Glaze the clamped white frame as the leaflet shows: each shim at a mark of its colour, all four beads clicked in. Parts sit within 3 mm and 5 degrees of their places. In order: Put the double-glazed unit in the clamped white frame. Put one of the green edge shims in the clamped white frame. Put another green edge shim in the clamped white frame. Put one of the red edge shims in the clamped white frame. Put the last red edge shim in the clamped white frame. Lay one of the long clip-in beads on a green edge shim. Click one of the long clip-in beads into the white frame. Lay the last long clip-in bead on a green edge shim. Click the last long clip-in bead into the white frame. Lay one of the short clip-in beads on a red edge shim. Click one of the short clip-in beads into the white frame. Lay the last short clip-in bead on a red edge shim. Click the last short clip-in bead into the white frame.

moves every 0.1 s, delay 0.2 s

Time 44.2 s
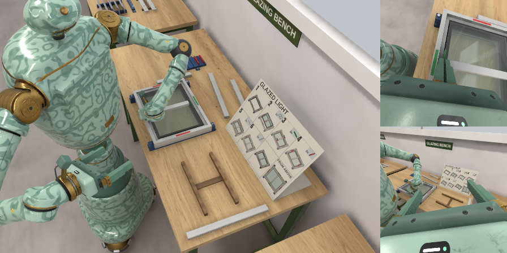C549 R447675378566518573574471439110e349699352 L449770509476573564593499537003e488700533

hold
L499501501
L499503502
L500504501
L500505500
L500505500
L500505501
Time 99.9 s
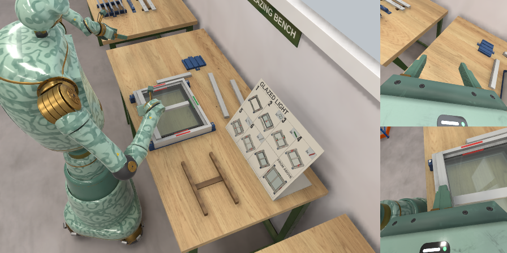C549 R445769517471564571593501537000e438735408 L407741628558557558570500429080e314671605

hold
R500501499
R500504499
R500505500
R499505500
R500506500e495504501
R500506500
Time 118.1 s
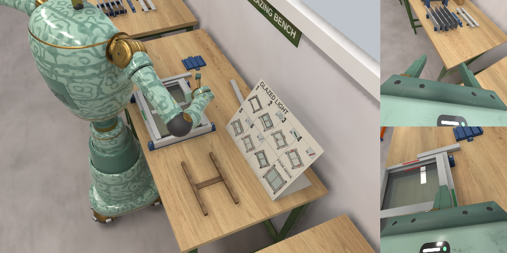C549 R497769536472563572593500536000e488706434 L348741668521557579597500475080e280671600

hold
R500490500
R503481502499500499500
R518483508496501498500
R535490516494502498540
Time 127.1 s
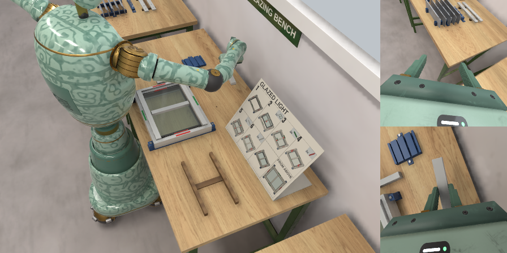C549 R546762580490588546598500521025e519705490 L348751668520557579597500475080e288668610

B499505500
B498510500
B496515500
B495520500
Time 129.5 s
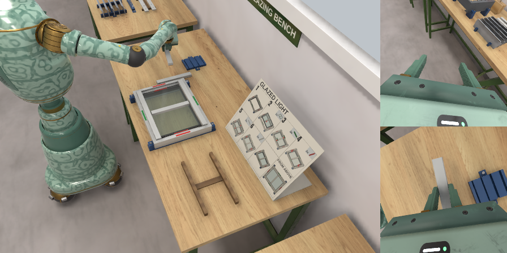C549 R462762621490588546598500521025e436705531 L263751708520557580597500476080e204668650

B494525500
B496520500
B497515500
B498509500
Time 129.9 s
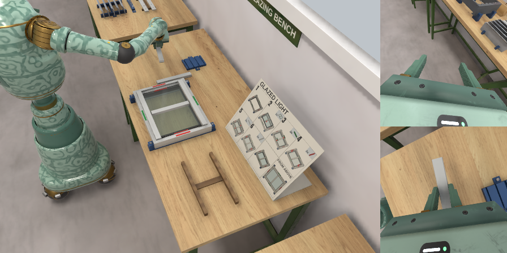C549 R452762627490588546598500521025e425705536 L253751713520557580597500476080e193668655

B499504500
hold
hold
hold
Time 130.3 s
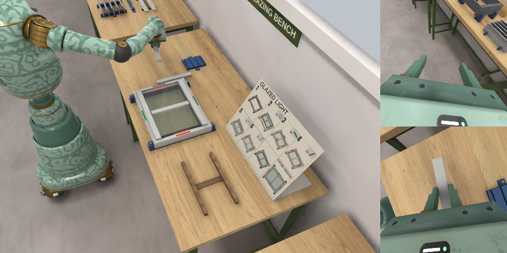C549 R450762628490588546598500521025e423705538 L251751714520557580597500476080e191668656

hold
R502499490500506500500
R506500479499512500500
R509500467499519500500
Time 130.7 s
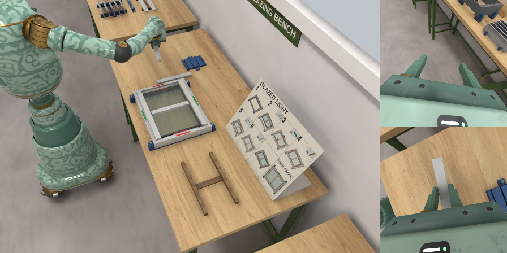C549 R450762626492588546598500518025e423705536 L251751714520557580597500476080e191668656

R511501458498525500500
R512501454498527500500
R512501453498528501500
R512501453498528501500
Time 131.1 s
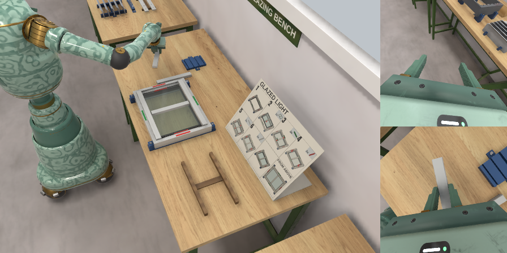C549 R455763610507589544599500485025e422702519 L251751714520557580597500476080e191668656

R512501452498528501500
R512501451498528501500
R511501452498528501500
R511501452498528501500
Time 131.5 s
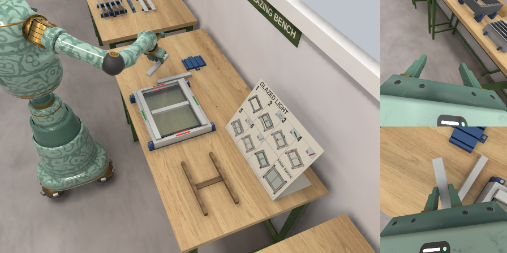C549 R460763589523590536584500446025e419696505 L251751714520557580597500476080e191668656

R511501452498528501500
R511501451499529502500
R510501454499527502500
R508500463499522501500
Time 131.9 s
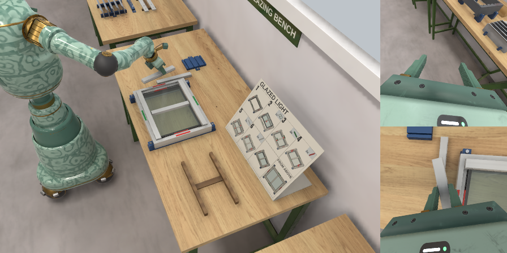C549 R464764569534591522555500417025e415688495 L251751714520557580597500476080e191668656

R505500474499515501500
R502500486499508501500
hold
hold
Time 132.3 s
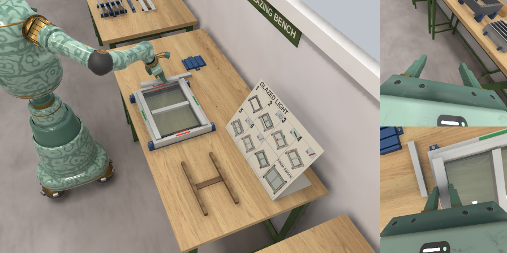C549 R466764557537592513534500406025e413683492 L251751714520557580597500476080e191668656

hold
hold
R499504501500498499500
R498509501500496499500
R498512501
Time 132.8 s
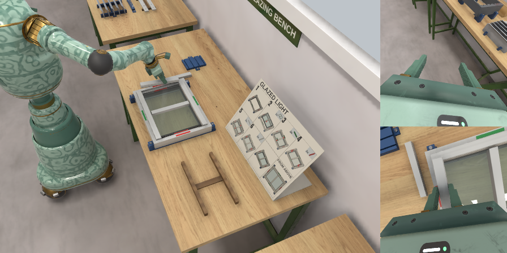C549 R466765557537592513534499406025e413684492 L251751714520557580597500476080e191668656

R499511501
R501509501
R503507501
R505505501501500499500
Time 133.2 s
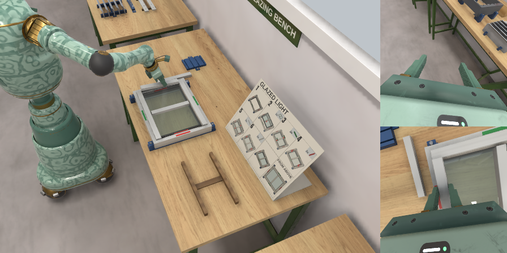C549 R466770557537592514537499407025e414686493 L251751714520557580597500476080e191668656

R505504502
R504504501501500497500
R504506501502500495500
R504507501502500495500
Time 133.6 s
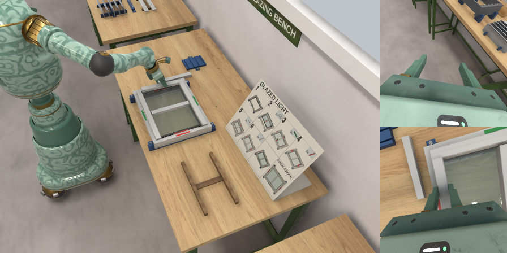C549 R466771558538591515537500407025e414687494 L250751713520557580597500476080e191668656

R503506501502500495500
R502504503
R501503504
R501502504
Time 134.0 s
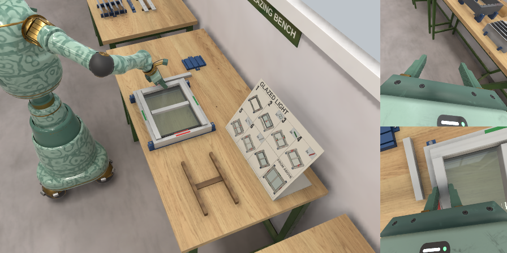C549 R466773558544588517537499407025e414687493 L250751713520557580597500476080e191668656

R502500502501500499510
R502500502501500499509
hold
hold
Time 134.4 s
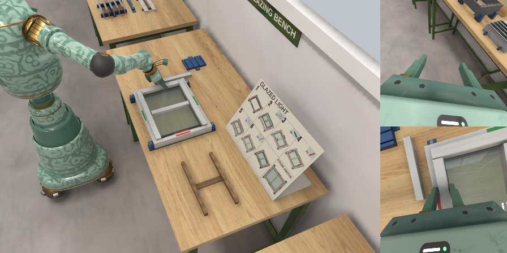C549 R466774559543588517537500407034e414688494 L251751714520557580597500476080e191668656

hold
R500496499
R500493498
R499490499
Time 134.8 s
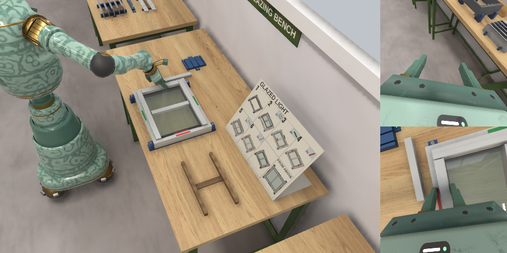C549 R466774559544588517537500407034e414687494 L251751714520557580597500476080e191668656

R499491499
R500494499
hold
hold
